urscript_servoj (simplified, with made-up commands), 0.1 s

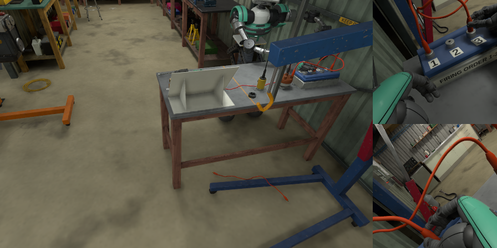R joints 65 -1 -64 62 -28 -47 161, 723 129 950, 69 71 -18, 72 -70 0, 8, tips 17 33 124, 25 57 126, 6 57 126, -10 42 58, -21 41 52. L joints 102 80 -93 107 84 -50 34, 545 318 935, 0 -26 -97, -100 0 0, 46, tips 15 -16 124, 24 -77 125, 6 -77 125, -10 -40 66, -22 -39 60. Torso joints 208. Base. Camera 1933 -1184 1679, -73 21 -66, 26 97 3
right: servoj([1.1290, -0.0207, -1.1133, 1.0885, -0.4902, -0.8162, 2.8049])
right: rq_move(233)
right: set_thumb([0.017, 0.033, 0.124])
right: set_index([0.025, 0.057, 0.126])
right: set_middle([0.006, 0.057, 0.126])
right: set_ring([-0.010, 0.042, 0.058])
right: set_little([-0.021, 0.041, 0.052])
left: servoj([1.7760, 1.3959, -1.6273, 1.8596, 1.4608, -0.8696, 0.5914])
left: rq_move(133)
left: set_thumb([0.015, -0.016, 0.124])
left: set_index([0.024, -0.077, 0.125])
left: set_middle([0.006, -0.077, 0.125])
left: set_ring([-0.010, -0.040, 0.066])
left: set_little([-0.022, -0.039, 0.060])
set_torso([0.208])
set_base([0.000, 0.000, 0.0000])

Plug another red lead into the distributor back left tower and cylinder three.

right: servoj([1.1412, -0.0291, -1.1032, 1.0816, -0.4484, -0.8235, 2.7620])
right: rq_move(255)
right: set_thumb([0.017, 0.036, 0.124])
right: set_index([0.025, 0.056, 0.126])
right: set_middle([0.006, 0.056, 0.125])
right: set_ring([-0.010, 0.043, 0.057])
left: servoj([1.7770, 1.3918, -1.6261, 1.8512, 1.4665, -0.8710, 0.5856])
left: set_thumb([0.015, -0.017, 0.124])
left: set_index([0.024, -0.078, 0.126])
left: set_little([-0.021, -0.039, 0.060])
set_torso([0.207])
set_base([0.000, 0.000, 0.0002])
